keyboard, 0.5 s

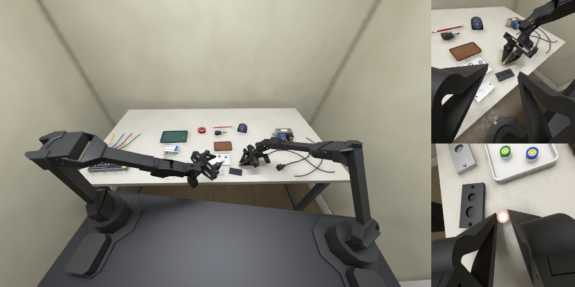R 157 689 548, -58 81 -1, 1 2 100, 17. L 10 527 436, 64 47 61, 67 5 -74, 45. Camera 1511, 0 69 72, 100 0 0

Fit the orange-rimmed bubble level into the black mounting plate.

R> a20 r17 s38 k1 l14 x5
